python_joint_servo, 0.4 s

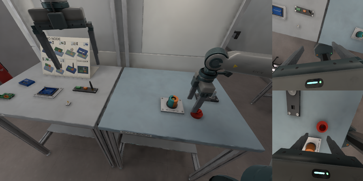R joints 112 76 -110 127 -85 87 -18, 445 -413 70, 0 1 -100, -92 38 0, 84. L joints 123 26 -94 94 -59 98 -111, 553 95 322, 0 0 -100, 0 -100 0, 128. Torso joints 666. Camera 136 -23 519, 72 -18 -67, -25 -97 0
right.servo_j([1.949, 1.330, -1.918, 2.211, -1.490, 1.525, -0.314])
right.gripper.move(0.084)
left.servo_j([2.151, 0.451, -1.645, 1.642, -1.038, 1.711, -1.931])
left.gripper.move(0.128)
torso.move(0.666)

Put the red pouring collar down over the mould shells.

right.servo_j([1.938, 1.445, -1.918, 2.249, -1.525, 1.554, -0.384])
left.servo_j([2.149, 0.452, -1.646, 1.640, -1.040, 1.711, -1.934])
